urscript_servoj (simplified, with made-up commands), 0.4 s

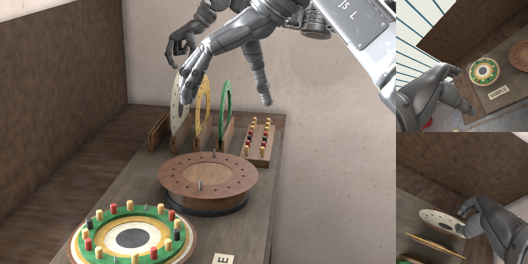R joints 69 50 -51 67 71 -65 17, 627 -376 256, 0 23 -97, 100 -5 -1, 23, tips 15 28 124, 24 65 125, 6 66 125, -10 40 66, -21 39 59. L joints 71 70 -38 121 75 -95 40, 414 318 394, 0 0 -100, -100 5 0, 96, tips 15 12 123, 21 -106 124, 4 -106 125, -13 -107 122, -28 -104 102. Torso joints 333. Base. Camera 347 998 620, 15 -91 -39, -99 -16 0
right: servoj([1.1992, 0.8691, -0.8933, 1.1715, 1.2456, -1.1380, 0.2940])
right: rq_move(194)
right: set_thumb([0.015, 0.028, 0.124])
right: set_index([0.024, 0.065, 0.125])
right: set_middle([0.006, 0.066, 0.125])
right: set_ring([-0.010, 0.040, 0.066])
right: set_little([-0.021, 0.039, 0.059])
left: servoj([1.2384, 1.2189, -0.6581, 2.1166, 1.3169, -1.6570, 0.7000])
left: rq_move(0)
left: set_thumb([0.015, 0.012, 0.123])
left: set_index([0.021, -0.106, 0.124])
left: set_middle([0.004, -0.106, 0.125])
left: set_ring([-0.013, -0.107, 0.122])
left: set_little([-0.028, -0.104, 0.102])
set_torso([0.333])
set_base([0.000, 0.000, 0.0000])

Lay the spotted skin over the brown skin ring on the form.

right: servoj([1.1524, 0.8641, -0.8932, 1.1688, 1.2368, -1.0906, 0.2898])
right: rq_move(227)
right: set_thumb([0.015, 0.032, 0.124])
right: set_index([0.024, 0.057, 0.125])
right: set_middle([0.006, 0.058, 0.125])
right: set_little([-0.020, 0.039, 0.059])
set_base([0.000, 0.000, 0.0001])
